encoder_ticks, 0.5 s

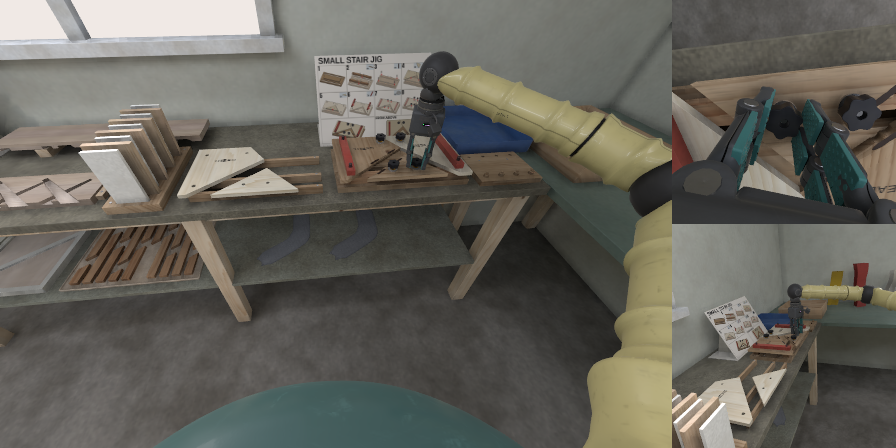R joints 95 47 95 91 93 98 -117, 818 -273 72, 0 0 -100, 32 95 0, 30. Torso joints 406. Base. Head -2 45. Camera 132 -4 495, 71 -3 -71, -4 -100 0
3130,2581,3129,3078,3111,3169,715,30,406,0,0,2048,2022,2559

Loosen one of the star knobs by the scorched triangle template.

3121,2580,3143,3076,3107,3179,164,45,405,0,0,2048,2021,2559
